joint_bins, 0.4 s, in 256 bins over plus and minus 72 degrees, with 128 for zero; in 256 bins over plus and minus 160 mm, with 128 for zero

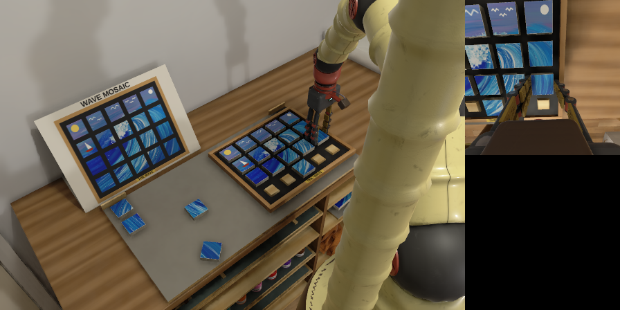R joints 18 44 28 68 0 41 -37, 682 -210 58, 0 0 -100, 32 -95 0, 50. Torso joints 263. Base. Camera -160 341 940, 68 -20 -70, -33 -94 -5

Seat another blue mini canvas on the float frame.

128 129 128 127 128 128 128 117 128 128 128 128
